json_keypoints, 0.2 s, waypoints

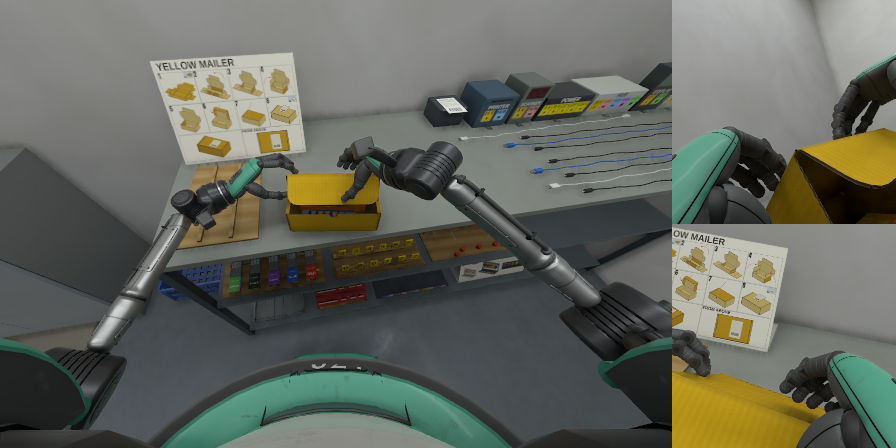R 478 -19 1018, 16 51 -84, 98 4 21, 75, tips 15 2 124, 21 92 125, 4 92 125, -12 93 121, -27 90 109. L 515 116 976, 24 -84 -49, -52 32 -79, 45, tips 15 -17 124, 21 -77 126, 4 -77 125, -12 -77 121, -27 -79 109. Base. Head 0 50. Camera 102 0 1360, 59 0 -80, 0 -100 0
{"right": {"points": [458.9, -80.6, 1118.9, 432.1, -21.2, 1007.6, 524.8, -17.7, 1027.5], "thumb": [14.6, 1.7, 124.2], "index": [21.5, 91.6, 125.3], "middle": [4.1, 91.6, 125.4], "ring": [-12.5, 92.5, 121.4], "little": [-27.1, 90.4, 108.7]}, "left": {"points": [486.1, 216.2, 1035.5, 498.0, 126.4, 950.3, 531.7, 105.4, 1002.2], "thumb": [15.3, -16.6, 124.4], "index": [21.1, -77.1, 125.6], "middle": [4.1, -76.8, 125.0], "ring": [-12.3, -77.3, 121.4], "little": [-27.3, -78.9, 109.5]}, "base": [0.0, 0.0, 0.000], "head": [-0.001, 0.874]}

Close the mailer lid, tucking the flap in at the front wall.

{"right": {"points": [457.2, -80.6, 1113.4, 442.1, -20.9, 1002.9, 519.3, -18.0, 1022.7], "thumb": [14.6, 11.3, 124.2], "index": [21.5, 82.1, 125.3], "middle": [4.1, 82.6, 125.4], "ring": [-12.5, 83.0, 121.4], "little": [-27.1, 81.7, 109.3]}, "left": {"points": [485.9, 215.8, 1035.1, 498.6, 125.6, 951.0, 530.9, 105.5, 1000.7], "thumb": [16.0, -16.6, 124.3], "index": [21.0, -73.2, 125.2], "middle": [4.2, -76.9, 125.0], "ring": [-12.3, -77.4, 121.3], "little": [-27.4, -79.0, 109.5]}, "base": [0.0, 0.2, -0.001], "head": [0.001, 0.873]}
